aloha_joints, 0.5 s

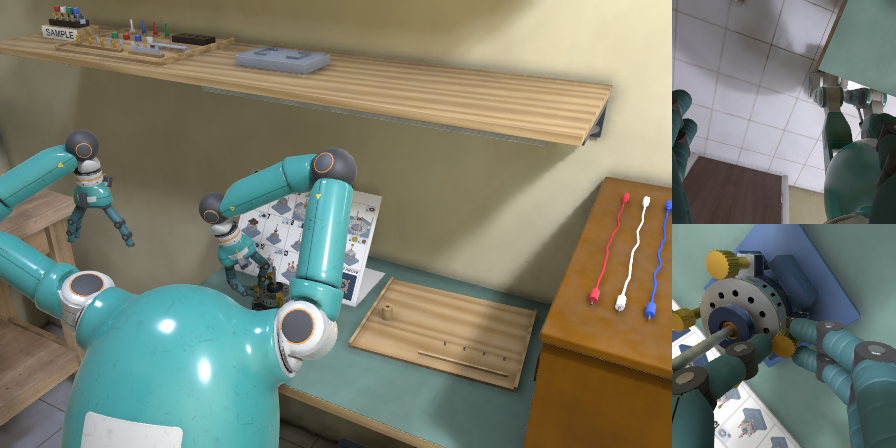R joints 163 39 -104 116 -57 79 148, 359 -23 984, 17 -27 -95, -58 75 -31, 13, tips 0 -17 146, 12 12 147, -12 13 147. L joints 124 109 -53 121 -51 115 -37, 319 341 1095, 0 0 -100, 0 -100 0, 126, tips 0 75 145, 12 -74 147, -12 -74 147. Torso joints 377. Camera -834 -500 1815, 86 20 -46, 22 -98 0
[2.170, 1.900, -0.932, 2.119, -0.893, 2.013, -0.649, 1.00, 0.000, 0.075, 0.145, 0.012, -0.074, 0.147, -0.012, -0.074, 0.147, 2.851, 0.687, -1.814, 2.032, -1.003, 1.374, 2.576, 0.10, 0.000, -0.017, 0.146, 0.012, 0.012, 0.147, -0.012, 0.013, 0.147, 0.377]

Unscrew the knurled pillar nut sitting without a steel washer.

[2.169, 1.898, -0.932, 2.120, -0.894, 2.013, -0.648, 1.00, 0.000, 0.075, 0.145, 0.012, -0.074, 0.147, -0.012, -0.074, 0.147, 2.577, 0.708, -1.514, 2.028, -1.154, 1.627, 1.722, 0.00, 0.000, -0.007, 0.142, 0.012, 0.004, 0.144, -0.012, 0.006, 0.144, 0.377]
